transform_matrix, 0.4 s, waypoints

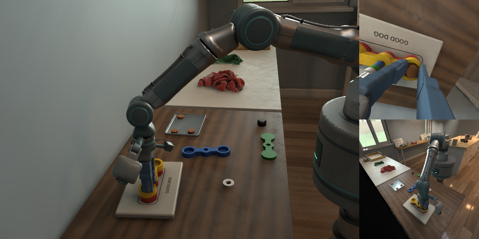R 647 354 76, -3 10 -99, -24 97 10, 27. Base. Camera 233 1086 725, 33 -83 -45, -94 -35 -6
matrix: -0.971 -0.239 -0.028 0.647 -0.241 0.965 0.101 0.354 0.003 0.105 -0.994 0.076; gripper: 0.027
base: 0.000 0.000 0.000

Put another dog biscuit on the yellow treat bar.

matrix: -0.971 -0.239 -0.028 0.647 -0.241 0.965 0.100 0.355 0.003 0.104 -0.995 0.074; gripper: 0.037
